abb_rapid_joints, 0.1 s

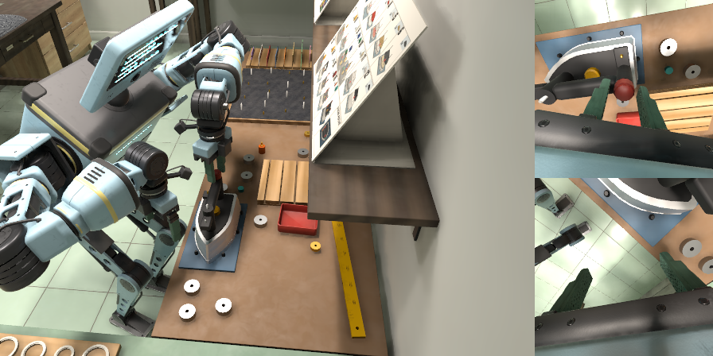R joints 141 51 -86 127 -72 96 5, 405 -200 109, -1 0 -100, 95 -30 -1, 97. L joints 161 8 -105 91 125 -82 72, 464 -20 164, 0 0 -100, 6 100 0, 39. Torso joints 255. Base. Camera 936 -736 862, -31 70 -65, 92 40 -1
T_ROB_R: MoveAbsJ [141.3,50.9,-86.2,127.3,-72.4,96.5,5.0], vmax, fine, tool0;
T_ROB_R: g_MoveTo 97.3;
T_ROB_L: MoveAbsJ [161.5,8.4,-104.8,91.4,125.2,-81.8,72.2], vmax, fine, tool0;
T_ROB_L: g_MoveTo 39.0;
Set_torso [255.5];
Set_base [0.0,0.0,0.0];

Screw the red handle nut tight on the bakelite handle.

T_ROB_R: MoveAbsJ [141.3,50.9,-86.3,127.3,-72.4,96.4,5.0], vmax, fine, tool0;
T_ROB_L: MoveAbsJ [165.1,7.2,-109.3,91.5,129.3,-78.5,96.8], vmax, fine, tool0;
